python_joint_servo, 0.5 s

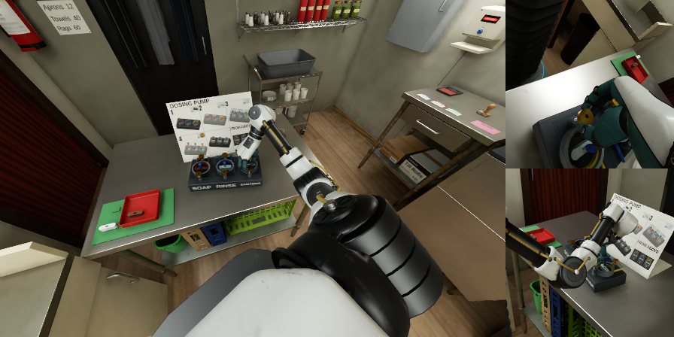R joints 26 37 89 77 -113 -79, 429 -350 121, 0 0 -100, -10 100 0, 17, tips 15 30 124, 24 64 125, 6 62 125, -10 43 56, -22 42 51. Torso joints 444. Base. Head -40 50. Camera 52 -55 682, 49 -41 -77, -64 -77 0
arm.servo_j([0.448, 0.642, 1.550, 1.342, -1.976, -1.385])
arm.gripper.move(0.017)
arm.move_thumb(0.015, 0.030, 0.124)
arm.move_index(0.024, 0.064, 0.125)
arm.move_middle(0.006, 0.062, 0.125)
arm.move_ring(-0.010, 0.043, 0.056)
arm.move_little(-0.022, 0.042, 0.051)
torso.move(0.444)
base.move(0.000, 0.000, 0.000)
head.move(-0.698, 0.872)

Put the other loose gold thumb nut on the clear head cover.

arm.servo_j([0.446, 0.635, 1.543, 1.327, -1.973, -1.395])
arm.gripper.move(0.003)
arm.move_thumb(0.015, 0.043, 0.120)
arm.move_index(0.022, 0.056, 0.123)
arm.move_middle(0.006, 0.054, 0.123)
